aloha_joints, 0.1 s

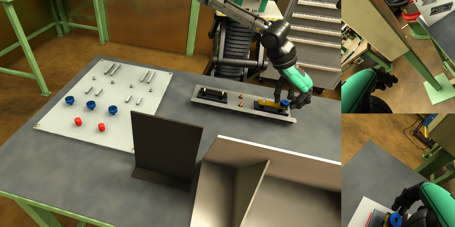R joints 83 21 -96 78 93 -42 -21, 514 65 42, 0 -1 -100, 29 96 -1, 29, tips 15 25 124, 24 68 125, 6 69 125, -10 40 65, -21 39 59. L joints -4 45 51 123 63 -102 -4, 352 481 229, 0 0 -100, -100 0 0, 96, tips 15 12 123, 21 -106 124, 4 -106 125, -13 -107 122, -28 -104 102. Torso joints 284. Base. Camera 1056 -263 457, -72 -3 -69, -10 99 6
[-0.068, 0.793, 0.887, 2.139, 1.096, -1.778, -0.076, 1.00, 0.015, 0.012, 0.123, 0.021, -0.106, 0.124, 0.004, -0.106, 0.125, -0.013, -0.107, 0.122, -0.028, -0.104, 0.102, 1.440, 0.363, -1.678, 1.369, 1.623, -0.740, -0.362, 0.30, 0.015, 0.025, 0.124, 0.024, 0.068, 0.125, 0.006, 0.069, 0.125, -0.010, 0.040, 0.065, -0.021, 0.039, 0.059, 0.284, 0.000, 0.000, 0.000]

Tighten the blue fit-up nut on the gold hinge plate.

[-0.068, 0.793, 0.887, 2.137, 1.096, -1.778, -0.077, 1.00, 0.015, 0.012, 0.123, 0.021, -0.106, 0.124, 0.004, -0.106, 0.125, -0.013, -0.107, 0.122, -0.028, -0.104, 0.102, 1.367, 0.265, -1.543, 1.136, 1.866, -0.987, -0.971, 0.24, 0.015, 0.029, 0.124, 0.024, 0.063, 0.125, 0.006, 0.065, 0.125, -0.010, 0.040, 0.065, -0.021, 0.039, 0.059, 0.284, 0.000, 0.000, 0.000]
